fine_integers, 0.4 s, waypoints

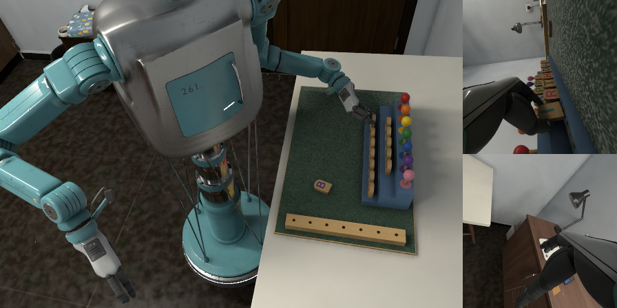R 366 -406 237, 0 0 -100, 100 0 0, 96, tips 15 -12 123, 21 106 124, 4 106 125. L 254 508 73, 71 48 -52, -68 67 -30, 20, tips 16 -23 124, 15 -70 126, 7 -45 65. Camera 861 -284 1086, -58 25 -77, 52 84 -12
36648,-40594,23687,22204,22225,-5,9600,1501,-1200,12308,2122,10562,12426,403,10631,12533,25447,50845,7319,-9789,18843,1368,1957,1566,-2273,12446,1529,-6991,12553,661,-4469,6496

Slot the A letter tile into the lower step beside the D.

36652,-40592,23683,22198,22232,-5,9600,1500,-1198,12308,2123,10560,12426,403,10630,12534,25296,50853,6821,-9697,18974,1638,453,1576,-2980,12320,1606,-6353,12427,666,-4470,6462
